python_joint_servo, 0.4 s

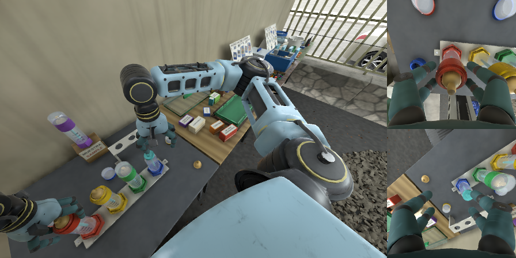R joints 95 44 -84 120 98 -97 10, 383 -118 264, 0 0 -100, 39 92 0, 68, tips 18 -42 131, 19 42 131, -19 42 131, -19 -42 131. L joints 79 64 -88 124 -98 86 -15, 389 222 152, 0 0 -100, 26 -97 0, 54, tips 19 35 131, 19 -35 131, -19 -35 131, -19 35 131. Torso joints 715. Base. Camera 114 -49 632, 51 -41 -76, -63 -78 0
right.servo_j([1.661, 0.765, -1.458, 2.101, 1.712, -1.690, 0.182])
right.gripper.move(0.068)
right.move_thumb(0.018, -0.042, 0.131)
right.move_index(0.019, 0.042, 0.131)
right.move_middle(-0.019, 0.042, 0.131)
right.move_ring(-0.019, -0.042, 0.131)
left.servo_j([1.380, 1.123, -1.533, 2.172, -1.715, 1.509, -0.258])
left.gripper.move(0.054)
left.move_thumb(0.019, 0.035, 0.131)
left.move_index(0.019, -0.035, 0.131)
left.move_middle(-0.019, -0.035, 0.131)
left.move_ring(-0.019, 0.035, 0.131)
torso.move(0.715)
base.move(0.000, 0.000, 0.000)

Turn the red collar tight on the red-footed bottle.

right.servo_j([1.661, 0.764, -1.458, 2.100, 1.712, -1.690, 0.181])
right.move_index(0.019, 0.042, 0.132)
left.servo_j([1.378, 1.120, -1.541, 2.165, -1.721, 1.501, -0.683])
left.gripper.move(0.026)
left.move_thumb(0.019, 0.026, 0.131)
left.move_index(0.019, -0.024, 0.130)
left.move_middle(-0.019, -0.024, 0.130)
left.move_ring(-0.019, 0.024, 0.130)
